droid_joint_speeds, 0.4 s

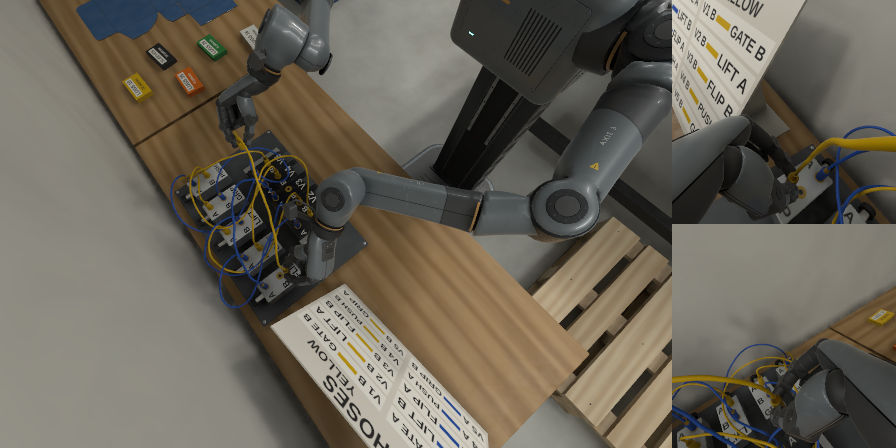R joints 38 58 -35 115 33 -77 120, 666 -206 206, 44 50 -75, 62 -77 -16, 0, tips 17 36 123, 25 59 125, 6 45 63, -14 42 56. L joints 67 33 -74 79 32 -74 160, 749 57 98, 56 -42 -71, -32 -90 28, 0, tips 17 -35 123, 24 -57 124, 6 -45 64, -14 -43 57. Torso joints 632. Base. Camera 729 240 754, -18 -29 -94, -78 62 -5

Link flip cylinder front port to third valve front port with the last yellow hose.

[0.00, 0.00, 0.00, 0.00, 0.00, 0.00, 0.00, 1.00, 0.000, 0.000, 0.000, 0.000, 0.000, 0.000, 0.000, 0.000, 0.000, 0.000, 0.000, 0.000, 0.04, -0.21, -0.04, -0.36, 0.01, 0.14, -0.05, 1.00, 0.000, 0.000, 0.000, 0.000, 0.000, 0.000, 0.000, 0.000, 0.000, 0.000, 0.000, 0.000, 0.000, 0.000, 0.000, 0.000]
